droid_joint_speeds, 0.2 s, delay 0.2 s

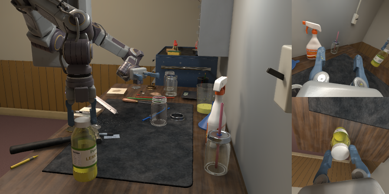R joints 163 51 -19 90 49 -37 -13, 296 -533 224, 0 1 -100, 89 45 1, 41. L joints 59 24 79 113 -40 34 45, 401 -85 251, 70 -71 0, -71 -70 0, 72. Torso joints 645. Base. Camera 570 -1164 483, -16 95 -28, 99 17 1

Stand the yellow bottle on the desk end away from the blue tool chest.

[-0.24, 0.21, -0.09, -0.34, -0.20, -0.03, -0.18, 0.57, 0.00, 0.00, 0.00, 0.00, 0.00, 0.00, 0.00, 0.00, 0.000, 0.000, 0.000, 0.00]
